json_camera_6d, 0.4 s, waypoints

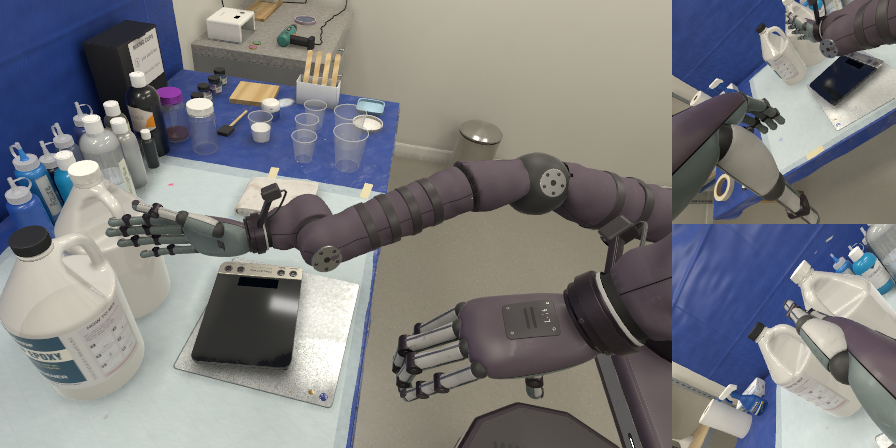R -260 66 582, -58 55 -60, -81 -39 43, 32, tips 61 118 82, 27 159 110, 4 171 116, -18 161 111, -42 136 96. L 144 162 442, -8 74 67, 98 18 -8, 114, tips 15 24 137, 21 -109 141, 4 -109 141, -13 -110 136, -28 -111 118. Camera 713, 8 -74 -67
{"right": {"position": [-0.260, 0.066, 0.582], "rotation": [0.001, -0.736, -0.677, -0.814, -0.395, 0.427], "gripper": 0.032, "thumb": [0.061, 0.118, 0.082], "index": [0.027, 0.159, 0.110], "middle": [0.004, 0.171, 0.116], "ring": [-0.018, 0.161, 0.111], "little": [-0.042, 0.136, 0.096]}, "left": {"position": [0.144, 0.162, 0.442], "rotation": [0.175, -0.653, 0.737, 0.981, 0.176, -0.077], "gripper": 0.114, "thumb": [0.015, 0.024, 0.137], "index": [0.021, -0.109, 0.141], "middle": [0.004, -0.109, 0.141], "ring": [-0.013, -0.110, 0.136], "little": [-0.028, -0.111, 0.118]}}

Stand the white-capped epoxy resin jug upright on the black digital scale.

{"right": {"position": [-0.268, 0.050, 0.598], "rotation": [0.000, -0.737, -0.676, -0.798, -0.407, 0.444], "gripper": 0.032, "thumb": [0.062, 0.119, 0.083], "index": [0.027, 0.159, 0.110], "middle": [0.004, 0.170, 0.117], "ring": [-0.018, 0.162, 0.111], "little": [-0.042, 0.136, 0.096]}, "left": {"position": [0.144, 0.162, 0.442], "rotation": [0.175, -0.653, 0.737, 0.981, 0.177, -0.077], "gripper": 0.114, "thumb": [0.015, 0.024, 0.137], "index": [0.021, -0.109, 0.141], "middle": [0.004, -0.109, 0.141], "ring": [-0.013, -0.110, 0.136], "little": [-0.028, -0.111, 0.118]}}
